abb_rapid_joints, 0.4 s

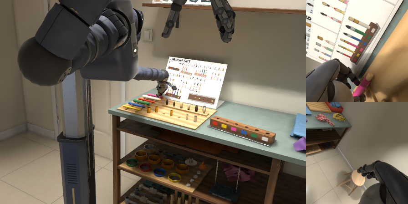R joints -49 80 105 116 98 -107 17, 316 -469 582, 0 0 -100, 100 0 0, 96, tips 15 -12 123, 21 106 124, 4 106 125, -13 107 122, -28 104 102. L joints -12 35 44 59 -8 -50 20, 172 800 32, -45 22 -87, -44 -90 0, 8, tips 15 -31 124, 16 -64 125, 6 -43 73, -10 -40 65, -21 -40 59. Torso joints 850. Base. Camera 282 -1073 643, -7 94 -33, 100 9 3
T_ROB_R: MoveAbsJ [-48.8,79.9,104.6,116.3,97.9,-107.1,17.4], vmax, fine, tool0;
T_ROB_R: g_MoveTo 96.0;
T_ROB_R: Set_thumb [14.9,-12.0,123.1];
T_ROB_R: Set_index [21.1,105.6,124.2];
T_ROB_R: Set_middle [3.9,106.3,125.3];
T_ROB_R: Set_ring [-12.6,106.7,121.6];
T_ROB_R: Set_little [-28.2,104.3,102.2];
T_ROB_L: MoveAbsJ [-11.9,34.6,43.7,59.3,-7.9,-49.8,20.5], vmax, fine, tool0;
T_ROB_L: g_MoveTo 7.9;
T_ROB_L: Set_thumb [15.3,-30.9,124.1];
T_ROB_L: Set_index [15.6,-64.4,125.1];
T_ROB_L: Set_middle [6.4,-43.2,73.1];
T_ROB_L: Set_ring [-9.6,-40.3,65.1];
T_ROB_L: Set_little [-21.4,-39.7,58.7];
Set_torso [850.5];
Set_base [0.0,0.0,0.0];

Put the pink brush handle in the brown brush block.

T_ROB_L: MoveAbsJ [-11.7,34.6,43.5,58.9,-8.2,-49.4,20.7], vmax, fine, tool0;
T_ROB_L: g_MoveTo 5.3;
T_ROB_L: Set_thumb [15.1,-33.1,124.1];
T_ROB_L: Set_index [15.7,-62.6,125.1];
T_ROB_L: Set_middle [6.3,-43.3,74.3];
T_ROB_L: Set_ring [-9.8,-40.4,66.1];
T_ROB_L: Set_little [-21.1,-39.6,59.7];
